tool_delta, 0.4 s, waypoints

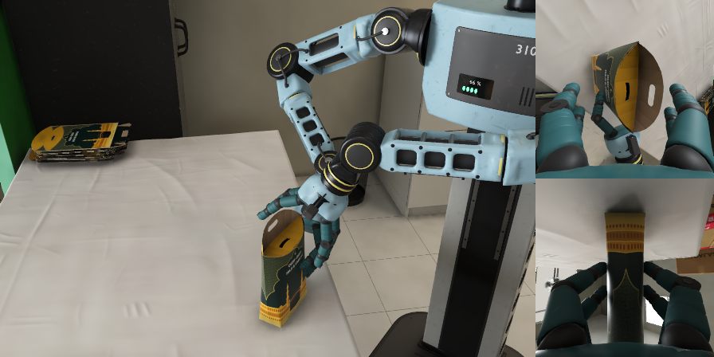R 39 686 837, -40 53 -74, 88 0 -48, 42, tips 19 -28 130, 19 30 131, -19 30 131, -19 -30 131. L 43 581 795, -48 87 16, -76 -49 43, 112, tips 19 66 131, 19 -66 131, -19 -66 131, -19 66 131. Camera 771, -1 51 86, 100 2 0

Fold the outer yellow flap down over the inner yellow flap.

R500501500500500500486t500506499i500490498m500490498r500510498 L499501513500501500500
